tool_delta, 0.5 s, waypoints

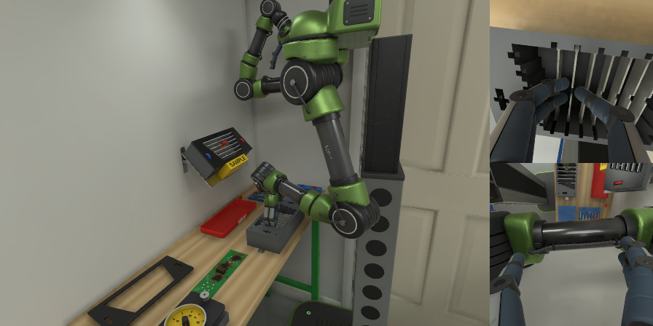R 194 -42 1221, 0 100 0, -92 0 40, 126, tips 0 -75 146, 12 74 147, -12 74 147. L 72 565 939, -3 100 -7, 49 7 87, 8, tips 0 13 145, 12 -12 146, -12 -12 146. Base. Camera 1471, -2 31 95, 100 7 0

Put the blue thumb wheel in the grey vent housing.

R500500500500500500500 L499507438492501502501t500500500i500500500m500501500 B500500500
